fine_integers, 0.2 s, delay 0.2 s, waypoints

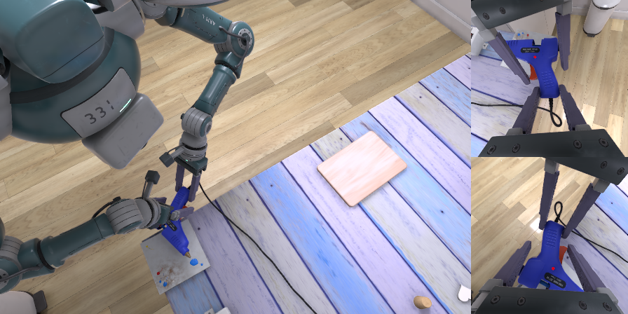R 202 -13 77, -6 44 -90, 94 33 9, 76. L 194 30 77, 10 -50 -86, -99 -5 -9, 40. Camera 503 -77 865, -31 32 -90, 76 65 -3
20221,-1265,7708,-15916,-22933,-4742,7561,19447,3028,7742,19857,-19376,6277,3981

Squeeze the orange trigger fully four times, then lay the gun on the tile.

20184,-6482,12037,-15910,-23009,-4721,7561,20581,1505,8139,18489,-20059,5637,3033
